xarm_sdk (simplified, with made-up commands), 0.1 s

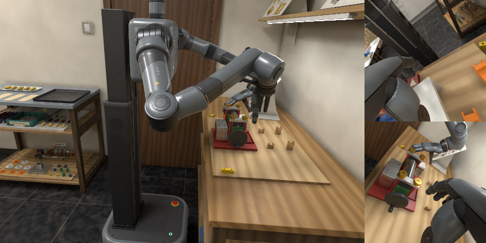R 461 -214 986, 0 2 -100, 24 97 1, 96, tips 17 -21 117, 30 114 119, 6 115 120, -19 115 117. L 466 197 856, 1 0 -100, 98 22 1, 96, tips 17 27 115, 31 -120 115, 6 -121 116, -19 -120 112. Base. Camera 238 -1076 1283, -5 93 -37, 100 7 4
right.set_servo_cartesian([461.1, -214.1, 985.6, 179.2, -0.3, 166.2])
right.set_gripper_position(850)
right.move_thumb(16.7, -20.6, 117.1)
right.move_index(30.0, 114.1, 119.1)
right.move_middle(5.6, 115.4, 120.5)
right.move_ring(-18.8, 115.2, 116.6)
left.set_servo_cartesian([466.1, 197.0, 855.7, 179.6, 0.2, 102.6])
left.set_gripper_position(850)
left.move_thumb(16.8, 27.5, 115.2)
left.move_index(30.6, -119.8, 114.7)
left.move_middle(5.6, -121.0, 115.7)
left.move_ring(-19.4, -120.2, 112.1)
base.move(0.0, 0.0, 0.0)

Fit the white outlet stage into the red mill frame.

right.set_servo_cartesian([463.4, -217.0, 986.2, 179.5, -0.1, 165.9])
right.move_thumb(16.8, -21.5, 116.8)
right.move_index(29.7, 114.6, 118.4)
right.move_middle(5.6, 115.6, 120.4)
right.move_ring(-18.4, 115.3, 116.0)
left.set_servo_cartesian([465.9, 196.9, 855.6, 179.6, 0.1, 102.5])
left.move_thumb(17.0, 27.4, 114.8)
left.move_index(30.3, -119.4, 115.4)
left.move_middle(5.6, -120.4, 116.1)
left.move_ring(-19.9, -120.7, 112.9)
base.move(-0.1, 0.0, 0.0)
